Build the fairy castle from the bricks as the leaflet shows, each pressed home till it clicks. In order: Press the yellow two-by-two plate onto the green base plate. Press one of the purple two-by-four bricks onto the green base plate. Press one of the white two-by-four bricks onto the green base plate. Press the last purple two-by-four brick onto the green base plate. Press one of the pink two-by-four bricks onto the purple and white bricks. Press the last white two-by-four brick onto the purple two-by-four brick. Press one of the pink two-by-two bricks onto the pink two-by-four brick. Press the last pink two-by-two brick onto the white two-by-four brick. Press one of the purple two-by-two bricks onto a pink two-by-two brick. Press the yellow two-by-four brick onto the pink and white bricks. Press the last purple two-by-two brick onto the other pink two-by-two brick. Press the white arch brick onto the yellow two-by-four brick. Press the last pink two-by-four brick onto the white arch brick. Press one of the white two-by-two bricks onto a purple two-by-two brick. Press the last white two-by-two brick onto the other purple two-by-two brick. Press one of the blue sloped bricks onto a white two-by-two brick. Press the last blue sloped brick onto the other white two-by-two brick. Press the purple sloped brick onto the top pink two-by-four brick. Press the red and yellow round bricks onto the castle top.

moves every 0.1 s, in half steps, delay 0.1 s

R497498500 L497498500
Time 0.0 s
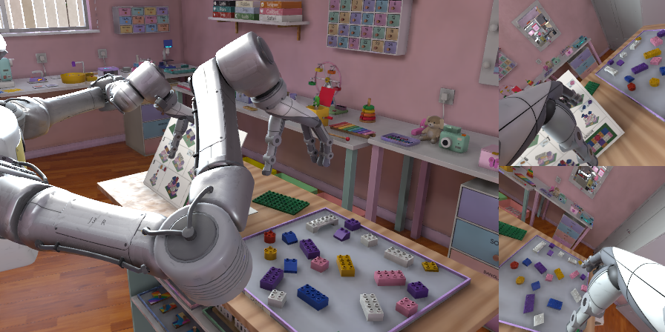C521 R517575456500600500588500547104t509490633i525612635m507613635r489613631e482574370 L458600544500600500412500453104t509510633i525388635m506387635r489387631e385572603

R497494500 L497494500
R497480500e502484503 L497480500e502486499
R497464500e502468503 L497464500e500468500
R496448501e503458508 L497450500e501456502
R496448501e503456508 L496448501e502456499
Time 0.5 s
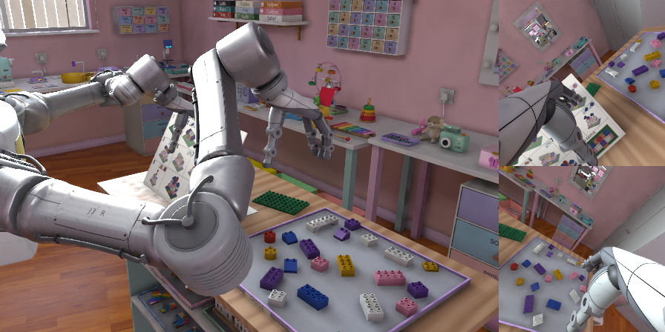C521 R517570456500600500588500547104t509490633i525612635m507613635r489613631e482570370 L458595544500600500412500453104t509510633i525388635m506387635r489387631e385568603

R497450502e502456506 L497450502e502456499
R497456500e502458503 L498456501e500460500
R497454500e502458503 L497456500e500458500
R497452500e502456503 L497454500e500458500
R497456500e502460503 L497458500e500462500
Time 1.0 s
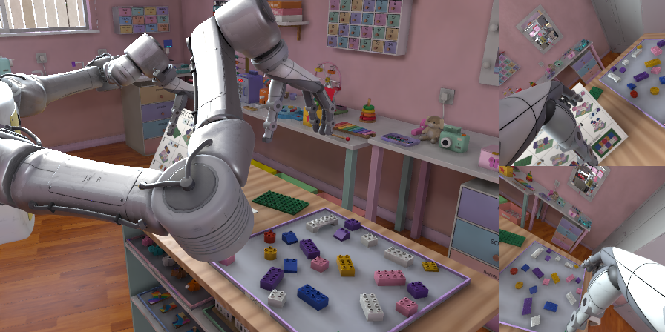C521 R517558456500600500588500547104t509490633i525612635m507613635r489613631e482558371 L458582544500600500412500453104t509510633i525388635m506387635r489387631e385556603

R497472500e501472502 L497472500e500472503
Re501488502
hold
hold
hold
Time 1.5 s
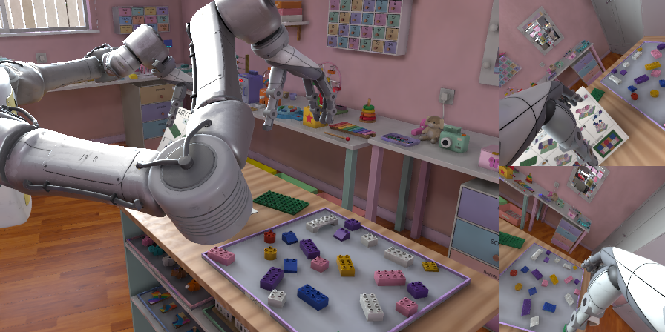C521 R517553456500600500588500547104t509490633i525612635m507613635r489613631e482551370 L458578544500600500412500453104t509510633i525388635m506387635r489387631e385549603

hold
B500500501
R496496501 B501498506
B502495516
L498498501 B503491526
B504488536
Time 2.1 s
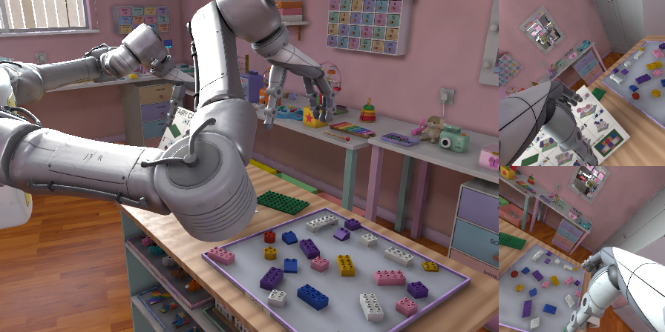C521 R518553459500600500587500549104t509490633i525612635m507613635r489613631e484551373 L457578546500600500413500451104t509510633i525388635m506387635r489387631e383549603

B505485545
B506483554
B508481561
B509479568
B509476574
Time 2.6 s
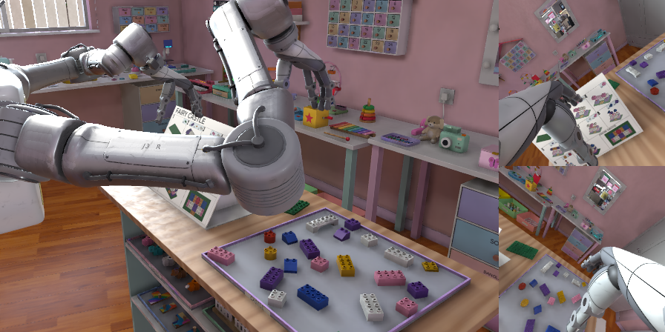C521 R521553482500600500578500563104t509490633i525612635m507613635r489613631e503551392 L446578557500600500422500437104t509510633i525388635m506387635r489387631e364549602

B510475577
B511474581
B511474583
B511474584
B511474583
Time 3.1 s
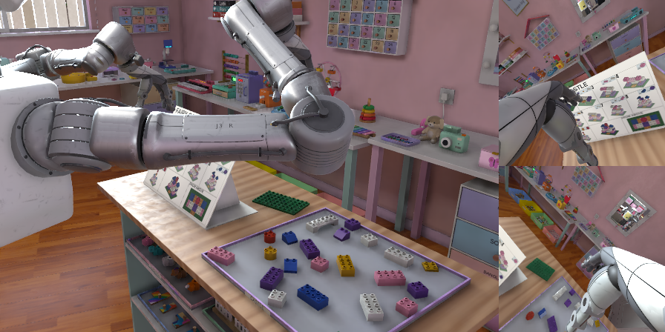C521 R519553522500600500557500582104t509490633i525612635m507613635r489613631e526551430 L425578573500600500443500418104t509510633i525388635m506387635r489387631e333549592

B510474582
B509475577
B509477573
B509479567
B508481561
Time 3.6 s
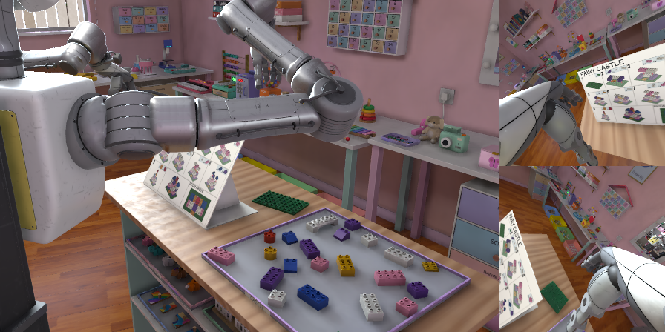C521 R504553559500600500531500595104t509490633i525612635m507613635r489613631e538551473 L400578581500600500469500405104t509510633i525388635m506387635r489387631e306549573

B507483553
B505486545
B504489535
B503492525
B502495515
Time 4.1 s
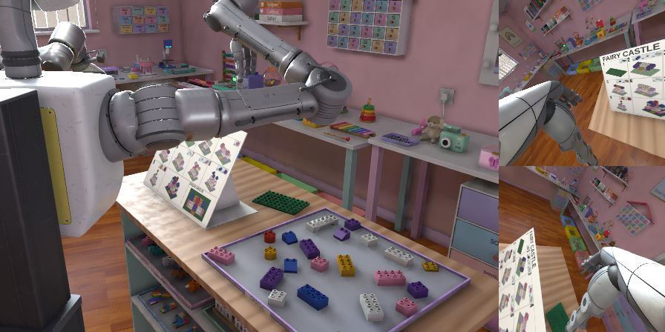C521 R489553580500600500513500599104t509490633i525612635m507613635r489613631e538551502 L383578583500600500487500401104t509510633i525388635m506387635r489387631e292549558

R499498498
hold
hold
hold
hold
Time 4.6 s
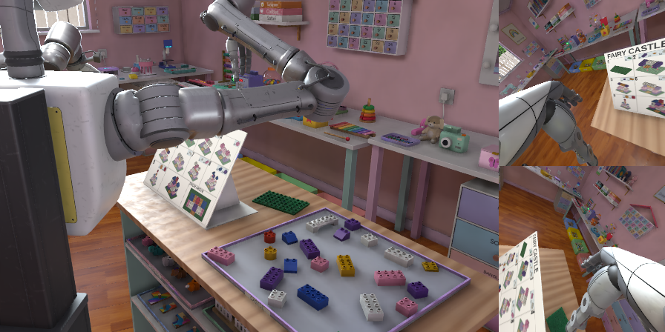C521 R487553583500600500510500599104t509490633i525612635m507613635r489613631e538551506 L380578583500600500490500401104t509510633i525388635m506387635r489387631e291549556

hold
hold
R498498501502500503500
R500496507508500507500
R504496515510502510500
R507494522515502514500
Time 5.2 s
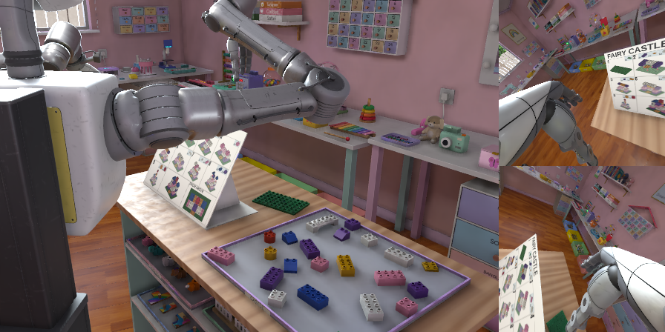C521 R487553585497600503510497599104t509490633i525612635m507613635r489613631e538552505 L381578583500600500490500401104t509510633i525388635m506387635r489387631e291549556

R509492528520504517500e508520484
R514488532524504522500e510522477
R519484535528504524500e511530474
R527478535533504523500e511534472
R535474536538504524500e513532465
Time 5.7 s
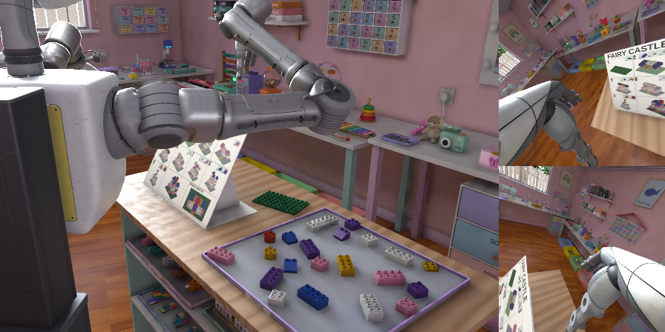C521 R490550594479595523515480597104t509490633i525612635m507613635r489613631e541558500 L381578583500600500490500401104t509510633i525388635m506387635r489387631e291549556

R543464533541504524500e516534455
R553458527545506523500e515538451
R562450518550504523500e514538446
R568446506553502517500e514538442
R571442491555502513500e513534438
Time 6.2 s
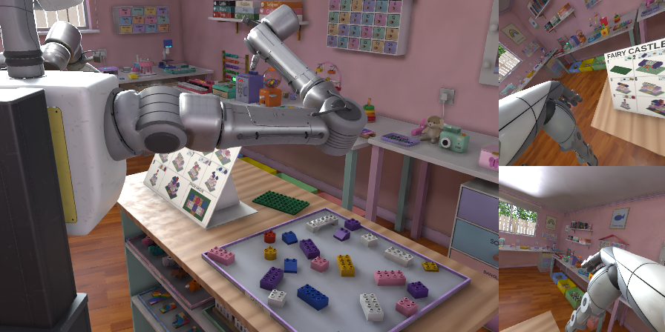C521 R504539603463573557526448582104t509490633i525612635m507613635r489613631e545566488 L381578583500600500490500401104t509510633i525388635m506387635r489387631e291549556

R570438477556500508500e510532440
R568438461555496503500e509526436
R562440446556494498500e508522434
R551444429554490492500e505520434
R539452415551486484500e504514432
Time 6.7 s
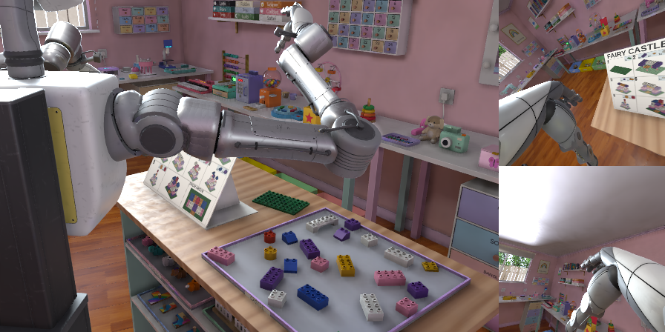C521 R521522596459536584525416549104t509490633i525612635m507613635r489613631e548571470 L381578583500600500490500401104t509510633i525388635m506387635r489387631e291549556

R545470411548488474500e502506430
R567508416541498454500e501504432
R580552420527504437500e498500428
R572564413515502431500e497490427
R545554401501492432500e498468428
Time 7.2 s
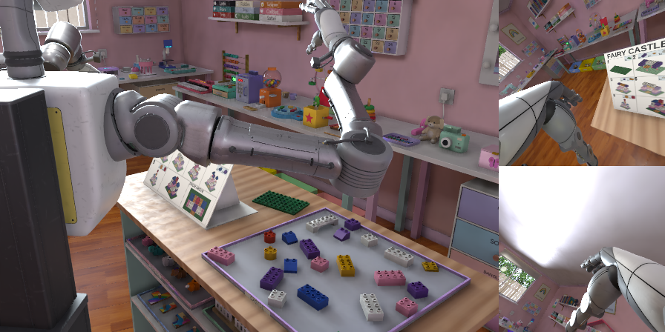C521 R539523574465521591487402518104t509490633i525612635m507613635r489613631e549573450 L381578583500600500490500401104t509510633i525388635m506387635r489387631e291549556

R523546397486484438500e499452436
R514550399475480444500e499444446
R515560404464478449500e495440451
R520568404457480453500e497436460
R526570405449482456500e497438470
